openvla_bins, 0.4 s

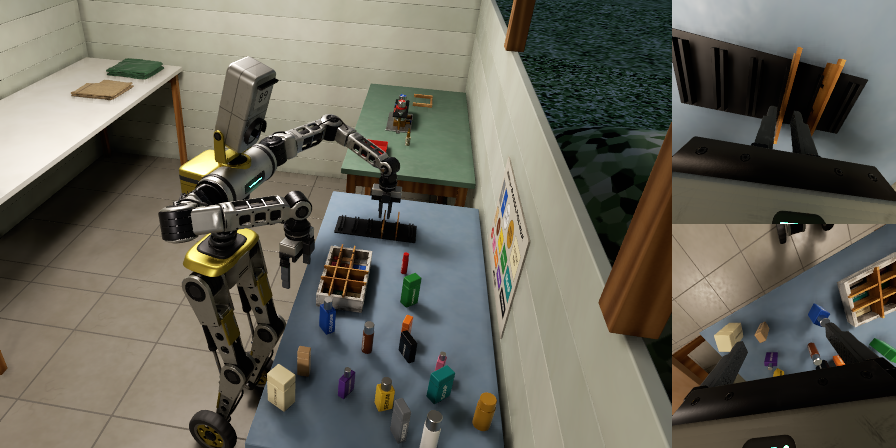R -107 129 1477, -5 84 54, 41 -48 78, 110. L 189 -36 2118, -5 84 54, 99 12 -11, 21. Base. Camera 1189, 5 -84 -54

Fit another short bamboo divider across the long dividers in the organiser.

128 128 128 128 128 128 255 127 150 142 128 128 128 48 128 128 128
